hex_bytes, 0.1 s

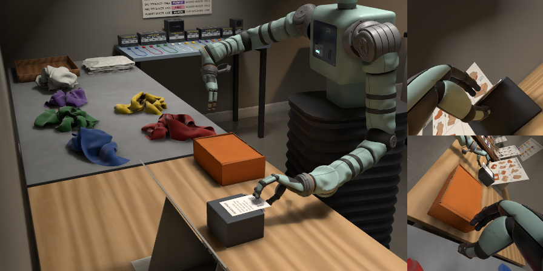R 21 523 1628, -8 100 -3, 5 -3 -100, 36, tips 13 15 105, 18 63 105, 4 63 105. L 144 609 1071, -77 54 -36, 49 84 22, 30, tips 13 -18 105, 17 -61 105, 4 -61 105. Base. Camera 686, -1 37 93, 100 2 0

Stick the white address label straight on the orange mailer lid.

800800800800800800900800800800800800800800800800800800800800800800B657FF7B18008008338008008427FF800800800
